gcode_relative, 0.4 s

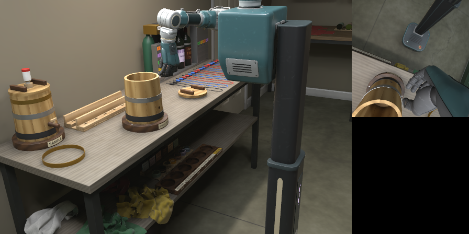R 462 -113 289, 68 -18 -71, -68 19 -71, 20, tips 15 30 125, 21 64 125, 4 65 125, -13 65 122, -28 66 109. Base. Camera -363 1152 676, 49 -79 -37, -86 -51 -4

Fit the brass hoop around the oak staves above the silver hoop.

G91 G1 X-0.2 Y0.2 Z0.1 A0.0 B0.0 C0.0 S20.4
M100 (base) 35.5 39.4 0.0
